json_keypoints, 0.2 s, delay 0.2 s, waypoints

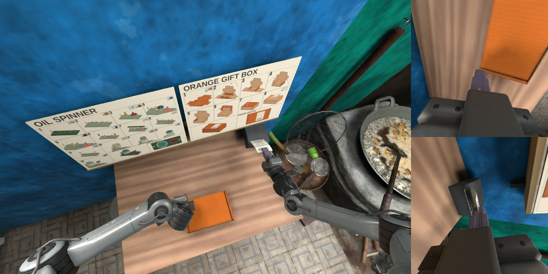R 457 -362 994, 90 -5 -43, 43 -2 90, 0. L 297 65 992, 26 -1 -96, -96 -4 -26, 0. Base. Head -12 66. Camera 218 -13 1843, 40 -9 -91, -21 -98 0
{"right": {"points": [348.3, -356.3, 1045.2, 452.3, -362.2, 984.8, 460.9, -362.6, 1003.2]}, "left": {"points": [265.8, 65.6, 1107.5, 287.8, 64.3, 989.2, 307.1, 65.1, 994.4]}, "base": [0.0, 0.0, 0.000], "head": [-0.210, 1.151]}

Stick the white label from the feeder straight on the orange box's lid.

{"right": {"points": [268.7, -298.3, 1055.4, 372.6, -304.2, 994.9, 381.2, -304.8, 1013.0]}, "left": {"points": [265.8, 66.4, 1106.9, 287.1, 64.6, 988.4, 306.7, 65.3, 993.6]}, "base": [0.0, 0.1, 0.000]}
